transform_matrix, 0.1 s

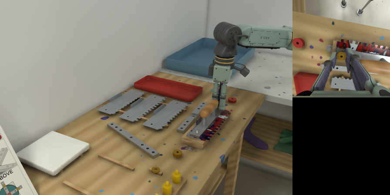R 590 11 882, 0 0 -100, -39 92 0, 25. Base. Camera 67 890 1366, 65 -63 -43, -70 -71 0
matrix: -0.922 -0.386 0.004 0.590 -0.386 0.922 -0.001 0.011 -0.003 -0.002 -1.000 0.882; gripper: 0.025
base: 0.000 0.000 0.000

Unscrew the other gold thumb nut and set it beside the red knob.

matrix: -0.726 -0.688 0.003 0.589 -0.688 0.726 0.000 0.011 -0.003 -0.002 -1.000 0.881; gripper: 0.000
